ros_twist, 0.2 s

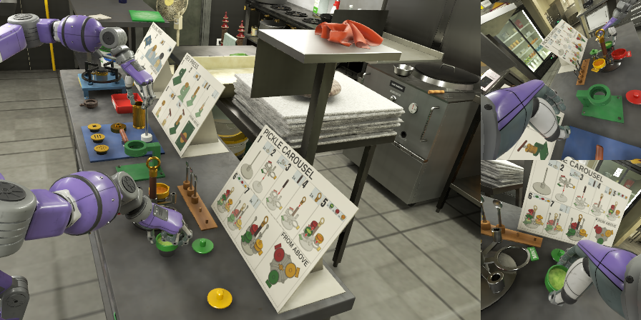R 489 -294 43, 10 19 -98, 95 -32 3, 52, tips 15 12 125, 24 79 126, 6 79 125, -10 40 61. L 538 222 202, 0 0 -100, -66 75 -1, 33, tips 15 -23 124, 24 -70 125, 6 -70 125, -10 -40 66. Base. Camera 250 -1068 748, 41 77 -49, 90 -42 11

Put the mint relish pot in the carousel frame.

right_twist: {linear: {x: 0.000, y: -0.001, z: 0.023}, angular: {x: 0.00, y: 0.00, z: 0.00}}
right_gripper: {position: 0.037}
right_thumb: {thumb_x: 0.000, thumb_y: 0.000, thumb_z: 0.000}
right_index: {index_x: 0.000, index_y: 0.000, index_z: 0.000}
right_middle: {middle_x: 0.000, middle_y: 0.000, middle_z: 0.000}
right_ring: {ring_x: 0.000, ring_y: 0.000, ring_z: -0.014}
left_twist: {linear: {x: 0.000, y: 0.000, z: 0.000}, angular: {x: 0.00, y: 0.00, z: 0.00}}
left_gripper: {position: 0.033}
left_thumb: {thumb_x: 0.000, thumb_y: 0.000, thumb_z: 0.000}
left_index: {index_x: 0.000, index_y: 0.000, index_z: 0.000}
left_middle: {middle_x: 0.000, middle_y: 0.000, middle_z: 0.000}
left_ring: {ring_x: 0.000, ring_y: 0.000, ring_z: 0.000}
cmd_vel: {linear: {x: 0.000, y: 0.000}, angular: {z: 0.00}}
